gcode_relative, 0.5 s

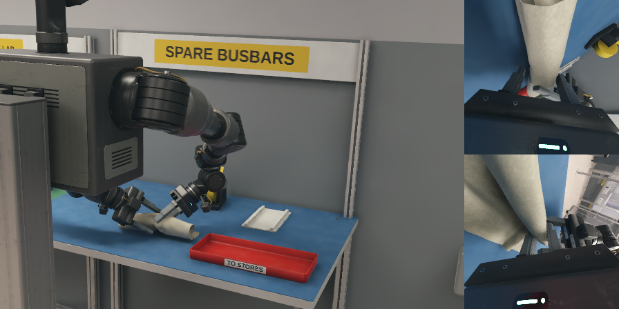R 473 -11 930, -60 55 -58, -71 -3 70, 20. L 470 13 926, 58 -55 -60, 73 3 68, 62. Base. Camera -820 -798 1514, 89 38 -23, 40 -92 4

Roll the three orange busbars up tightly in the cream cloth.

T1 G91 G1 X0.5 Y0.2 Z-0.1 A-0.1 B0.5 C-0.4 S10.8
T2 G91 G1 X-0.1 Y0.5 Z-0.4 A0.0 B-0.8 C0.1 S22.6
